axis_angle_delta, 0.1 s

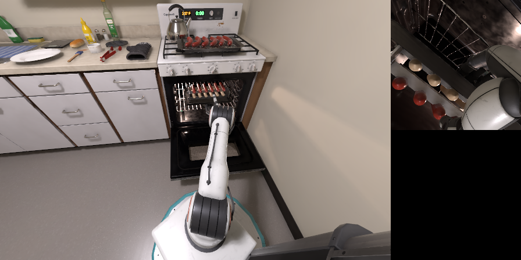R 679 -664 608, 71 -41 57, 44 -38 -81, 84, tips 23 36 177, 30 141 176, 6 139 177, -17 133 173, -40 117 154. Base. Head -40 46. Camera 4 102 1253, 53 -45 -72, -64 -77 0

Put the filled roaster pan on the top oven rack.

position: 0.0 -0.1 0.3; rotation: -0.28 -0.95 -0.10 0.7; gripper: 8.5; thumb: -0.1 -0.6 0.0; index: 0.0 -0.3 0.1; middle: 0.1 -0.5 0.0; ring: 0.0 -0.5 0.0; little: -0.1 -0.2 0.0
base: 0.0 0.0 0.0
